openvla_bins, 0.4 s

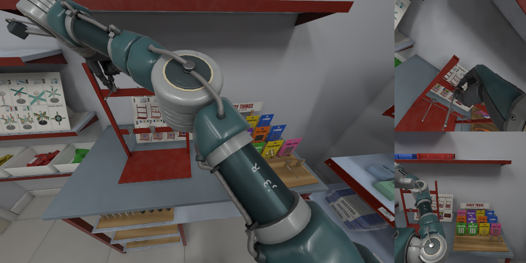R -309 -170 469, -1 69 72, -10 -72 69, 2, tips 15 35 124, 16 60 125, 7 45 63, -11 43 56, -22 42 51. Base. Camera 571, 0 -78 -63

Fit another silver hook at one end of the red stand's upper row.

142 127 130 128 129 129 0 128 128 128 128 128 128 128 128 128 128 128 128 128 128 128 129 137 129
